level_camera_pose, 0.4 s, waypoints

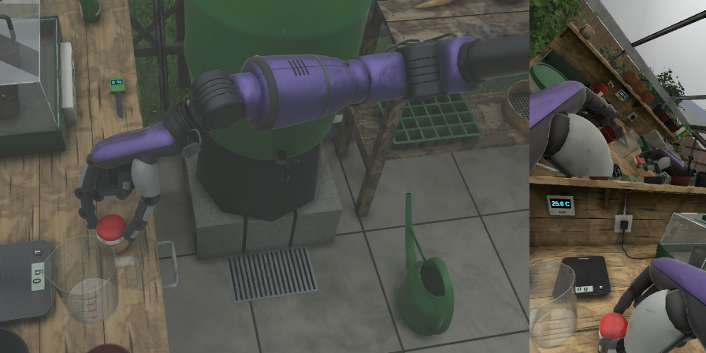R -223 1157 741, -16 86 -49, -96 -2 28, 31, tips 30 44 217, 27 125 219, 11 79 110, -18 75 98, -39 73 89. L 171 978 258, -32 6 95, 95 3 32, 168, tips 26 18 216, 37 -182 218, 7 -183 219, -22 -184 213, -49 -181 180. Camera 2096, 6 80 60, 100 -7 0
R444789435484586451404498528031t500500500i500500500m500500500r500500500l500500500 L543745314468506595595503532168t500500500i500500500m500500500r500500500l500500500

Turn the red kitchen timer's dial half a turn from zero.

R445793435473587458416500554016t500534490i503467492r500501500l501500500 L542745315468506595595503532168
